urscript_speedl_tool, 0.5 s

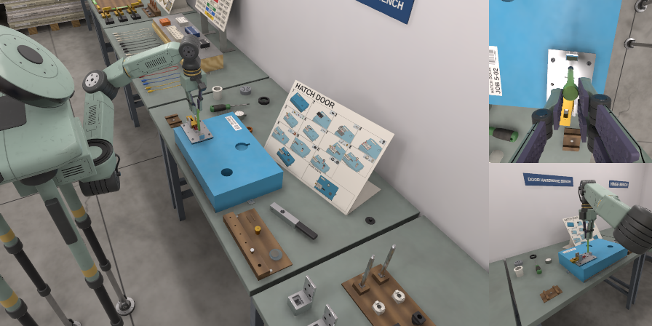R -188 808 1225, 0 100 1, -85 1 -52, 17. Base. Camera 1042, 0 67 74, 100 0 0

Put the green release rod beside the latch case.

speedl(in_tool([-0.004, 0.001, 0.025, 0.00, 0.00, 0.00]), a=5)
rq_move(231)
set_base([0.000, 0.000, 0.000])
